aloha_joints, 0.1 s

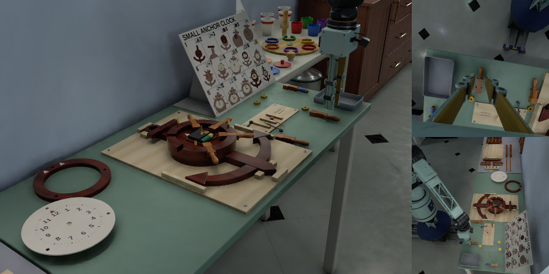R joints 35 42 99 1 39 -38, 684 -458 61, 1 1 -100, -3 100 1, 34. Torso joints 38. Base. Camera 175 898 657, 53 -71 -46, -80 -60 -1
[0.616, 0.724, 1.728, 0.019, 0.689, -0.662, 0.19, 0.038, 0.000, 0.000, 0.000]

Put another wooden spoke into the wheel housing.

[0.611, 0.734, 1.730, -0.004, 0.677, -0.647, 0.19, 0.038, 0.000, 0.000, 0.000]
